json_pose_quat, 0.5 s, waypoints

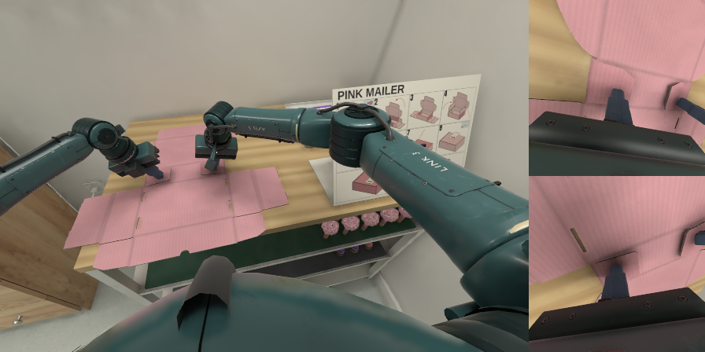R 603 46 883, 25 23 -94, -1 97 24, 0. L 597 211 884, 27 -25 -93, 2 -97 26, 0. Base. Head -11 47. Camera 107 -16 1343, 67 -14 -73, -20 -98 0
{"right": {"position": [0.603, 0.046, 0.883], "rotation": [0.128, 0.011, 0.985, 0.120], "gripper": 0.000}, "left": {"position": [0.597, 0.211, 0.884], "rotation": [0.128, 0.983, 0.025, 0.132], "gripper": 0.000}, "base": [0.000, 0.000, 0.000], "head": [-0.200, 0.820]}

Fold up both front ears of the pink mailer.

{"right": {"position": [0.596, 0.021, 0.969], "rotation": [0.091, -0.002, 0.995, 0.048]}, "left": {"position": [0.588, 0.235, 0.968], "rotation": [0.053, 0.994, 0.010, 0.094]}, "base": [0.000, 0.000, 0.001]}
